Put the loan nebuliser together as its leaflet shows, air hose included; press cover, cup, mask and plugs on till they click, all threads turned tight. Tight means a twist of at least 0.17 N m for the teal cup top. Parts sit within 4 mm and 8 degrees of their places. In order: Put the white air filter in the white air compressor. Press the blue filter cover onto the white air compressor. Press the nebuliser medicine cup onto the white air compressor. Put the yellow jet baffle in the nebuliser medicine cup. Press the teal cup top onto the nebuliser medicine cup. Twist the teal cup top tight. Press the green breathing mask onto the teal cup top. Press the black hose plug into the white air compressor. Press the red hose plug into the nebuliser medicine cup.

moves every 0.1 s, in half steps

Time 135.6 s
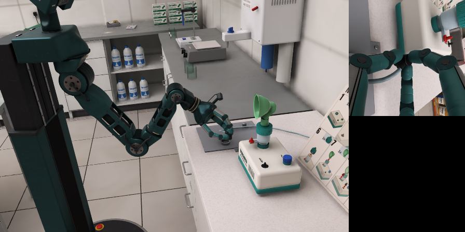C526 R534645499569546445463457418012t500484652i510506651m487508652e448664520

R393492488488464471500
R410494488482468459500
R426496482478472451500
R432492465476474452500
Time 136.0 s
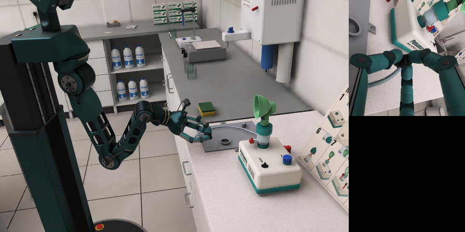C526 R516643497590519460472455415012t500484652i510506651m487508652e419675518

R435486447473476464500
R451480423480478490500
R468478406486478514500m522489486
R491476391485478522500m522489486
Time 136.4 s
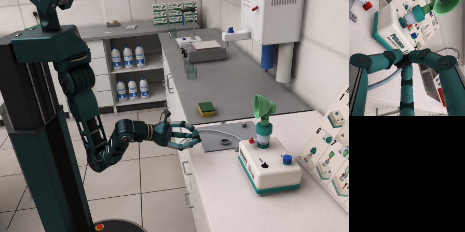C526 R505638484597504475481446418012t500484652i510506651m487508652e414675514

R507478384485480518500m522489486
R525478387484482507500m522489486
R541478396486484499500m522489486
R558480413489486500500m522489486
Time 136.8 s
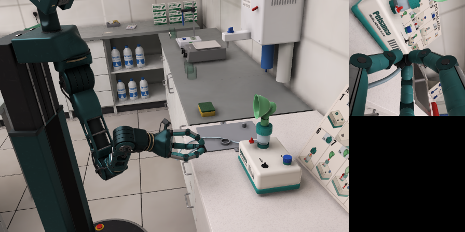C526 R508635464599509487495437422012t500484652i510506651m487508652e426667491

R570482431495488507500m522489486
R582486450500490511500m522489486
R589486464504490512500m522489486
R594488474507490516500m522489486
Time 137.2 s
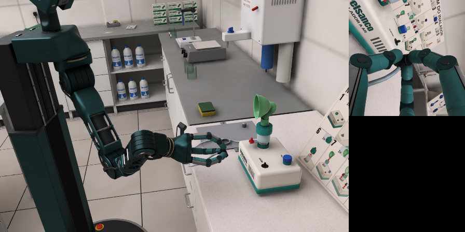C526 R526631450599513498507436423012t500484652i510506651m487508652e439655478

R595488481508492518500m522489486
R598488485510492523500m522489486
R596490484511490528500m522489486
R579500486511488532500i486492492m522489486
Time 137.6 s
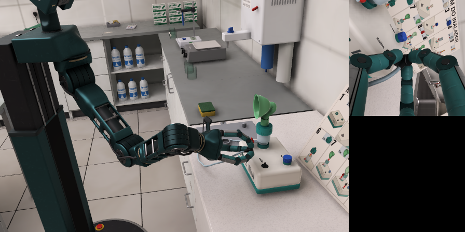C526 R545629447596528507522443421012t500484652i510506651m487508652e454636470

R559510491513488533500m522489486
R534516496509492525500m522489486
R513514499506496517500m522489486
Rm522489486
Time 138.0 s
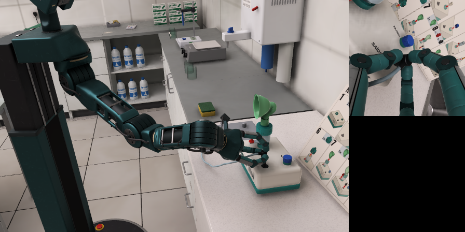C526 R553632446589543515536454419012t500484652i510506652m487508652e463617466

R499502502500500504500m522489486
Rm522489486
Rm522489486
Rm522489486
Rm522489486
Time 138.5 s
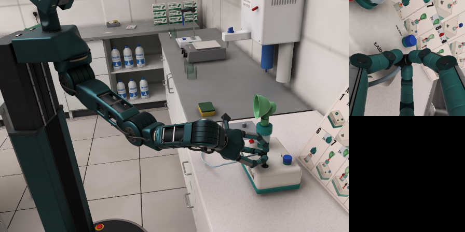C526 R553632446588545515537455419012t500484652i510506652m487508652e463616466

Rm522489486
Rm522489486
Rm522490486
R503502499500496500500m523490486
R505506498500492500500m523490486
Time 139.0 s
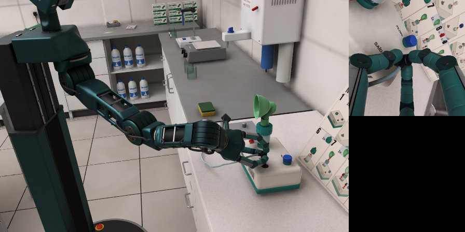C526 R553633446588545516538455419012t500484652i510506652m487508652e463615466

R506508496500488500500m523490486
R505510498500488500500m523490486
R502512501500490500500m523490486
R501518503m523490486
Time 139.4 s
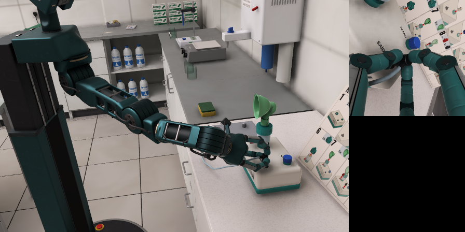C526 R554635446586545524545455423012t500484652i510506652m487508652e465604464

R500520500m523490486
R500520500m523490486
R499516502m523490486
Ri485492491m523490486
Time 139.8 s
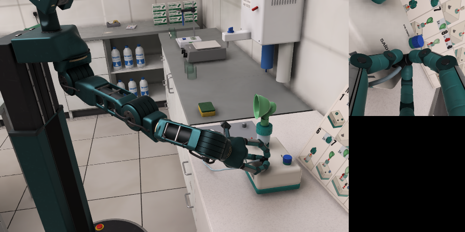C526 R554637445587544524544454423012t500484651i510506652m487508652e465601464

Rm523490486
Rm523490486
R499510502m523490486
R502516501501504503500m523490486
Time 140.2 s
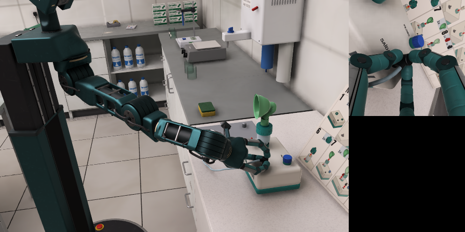C526 R554638445587544523544454423012t500484651i510506652m487508652e465601464

R502524501501510503500m523490486
R499530502501510503500m522491486
R499532502i484491490m522491486
R500532500m522491486
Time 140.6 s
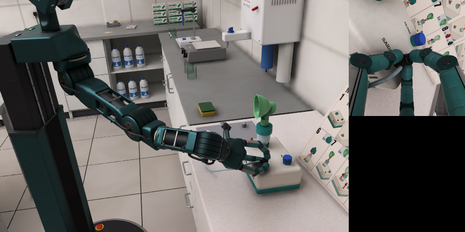C526 R554639445588543519540454421012t500485651i511506652m487507652e464612466

Rt501516492i483491490m522491487
Rt501516492i484491491m522492487
Ri483491490m522492487
Rt501515492m522492487
R500516500t501515492m522492487
R500504500t501515492m522492487
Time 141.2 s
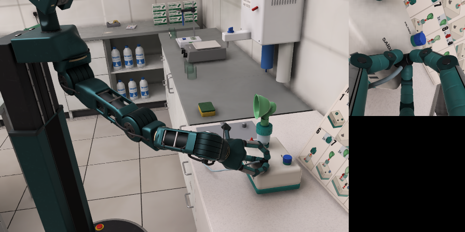C526 R554639445588543519540454421012t500485651i511507652m487507651e464612465

R500498500t501516492i483490490m522492487
R500496500t501516492m522492487
R500496500t501516492m522492487
Rt501516491m522492487
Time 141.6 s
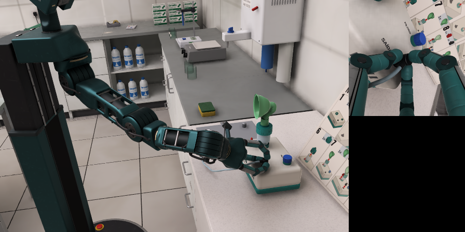C526 R554639445587545519541455420012t500484652i510506652m487507652e464612466

Rt501516491m522492487
Rt501516491m522492487
Rt501515493i486492492m520492489
R500496500t500507497i494496497m510497496
Rt500499500i501500500m501500500
R500496500m499500500
Rt500499499i502501499m499501499
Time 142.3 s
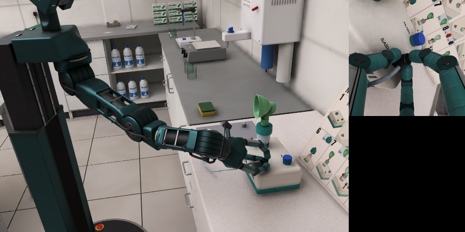C526 R554638445587545519541455420015t500481652i511506652m485509653e464611465

Rt500499499i502501500m499501499
Rt500497499i504502500m497502499
R492496499t500497500
R480488496i504502500
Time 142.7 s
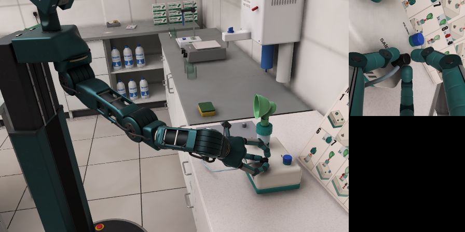C526 R554638445587545519541455420022t500478651i514508652m483510651e464612465

R474482496496504494500t500500501i505503501m498501501
R471478504493510484500t500500501
R468480511493512480500
R466480515492514477500i502501500
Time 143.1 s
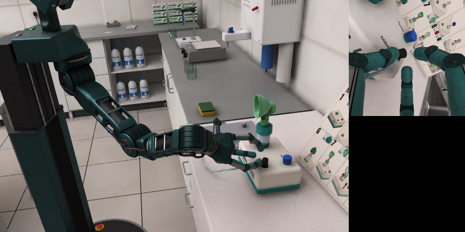C526 R547633446592537511530448420026t500478652i518510653m481511652e458627468

R468486537494518483500
R470496566498524489500
R476502594503528497500
R486506608508528507500
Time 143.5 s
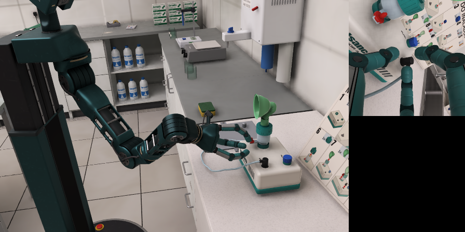C526 R542632459595532494513446417027t500478653i519511652m481511652e452646479

R496506614513530516500
R504510615514532518500
R515512615512534520500
R525512613511536517500
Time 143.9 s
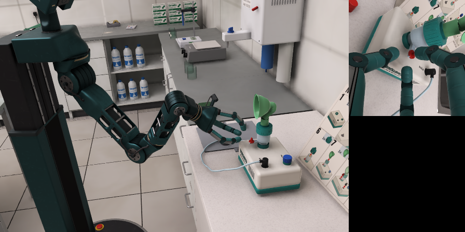C526 R543635483586545476499454411027t500478653i519511652m481511652e456653496

R532512611508538514500
R539512610503540508500
R546520602500538500500
R549538588496534494500
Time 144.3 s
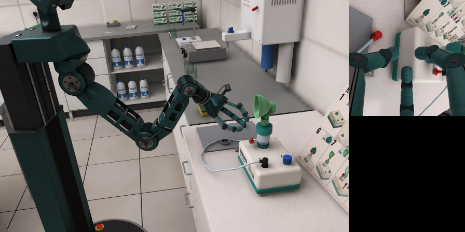C526 R551639504575549455476456413027t500478653i519511652m481511652e462653516

R544552562497524492500
R534558533496514494500
R523552507499506497500
R512536496
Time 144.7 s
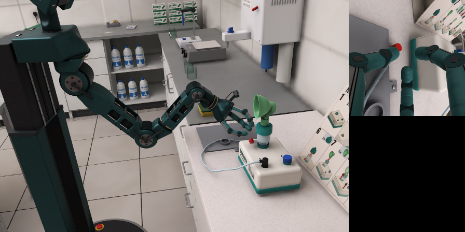C526 R557648510571546447467455417027t500478653i519511652m481511652e459656525

R504518495
hold
hold
hold
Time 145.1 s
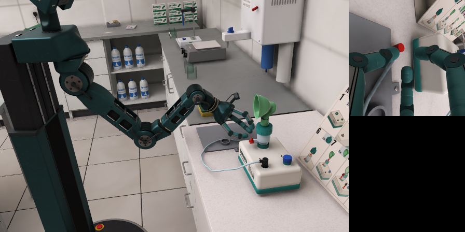C526 R558650509571546447467455417027t500478653i519511652m481511652e458656524

R512510492496498505500t500502499i498499499m502499499
R525522486494498510500t500507497i492495496m508495496
R535534477494500509500t500502499i498499499m503498499
R538538474496500505500t500506498i492495497m508495497
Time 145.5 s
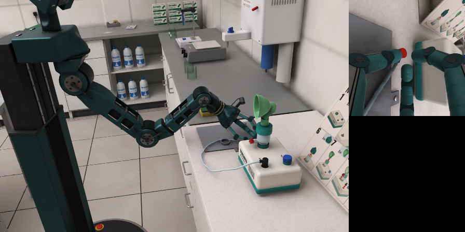C526 R563656506569547445469451418017t500482651i515508650m486508650e461654523

R528532479t500510496i488493494m512493494
R516518487t500497502i503502502m496502502
R507508494t500493503m492505504
Rt500490504m488507505
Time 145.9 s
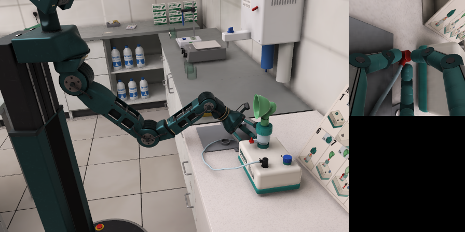C526 R566659504569547445470450419019t500481652i515509651m485509652e462653522

Rt500496501m495503502
Rt500499500
Rm501500500
Rt500499501i502501501m500500499
R502500501t500498501m499500500
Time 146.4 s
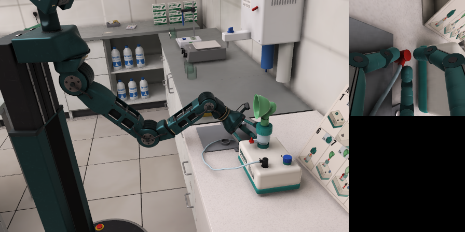C526 R566659504569547445470450419024t500479652i517510652m482510652e462653522

R504500500499498502500i502501500
R509500499499498504500t500497500
R511502498
R509502499
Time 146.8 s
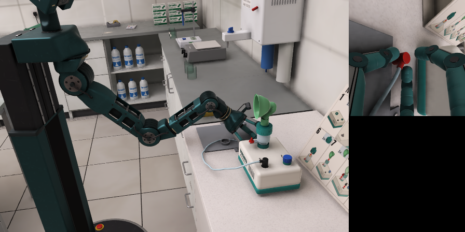C526 R568659503569548446471449419027t500479652i519511652m481511652e464652522

hold
Rt500497501
hold
Rm501500500
Rt500503501i496498500m504497500
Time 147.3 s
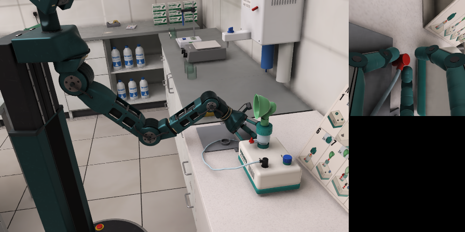C526 R568659503569548446471449419027t500479652i519511652m481511653e464651522

hold
Rt500504500i496498500m505497500
Rt500505500i496498500m505497500
Rt500500499i496498500m500500499
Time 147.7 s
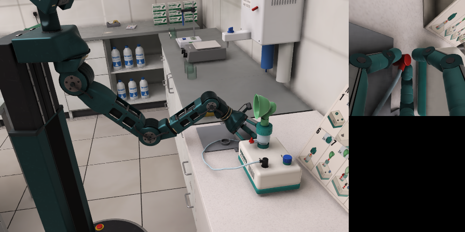C526 R568659504569548446471449419019t500482653i515509652m485509653e464651522

Ri496498500m500500499
Rt500499499i496498500
Ri496498500
Rt500499501i496498500
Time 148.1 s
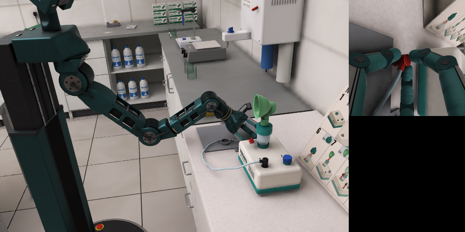C526 R568659503569548446471449419016t500481652i510506653m484509653e464651522

Ri496497500
Ri495497500
Rt500502499i498499499m502499499
Rt500507497i493496495m508495496
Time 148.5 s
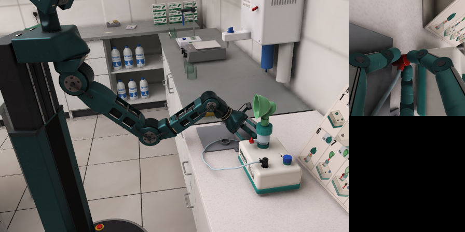C526 R568659503569548446471449419014t500481652i508505653m485509652e464651522

Rt500511495i488493491m513492493
Rt500511495i486492490m514492492
hold
R500492500i488493492
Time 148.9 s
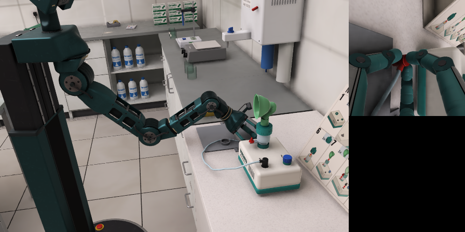C526 R568659503569548446471449419010t500483652i506504651m486508651e464651522

R500478500
R497454497500498500500
R491432490500496500500
R481420477502490501500
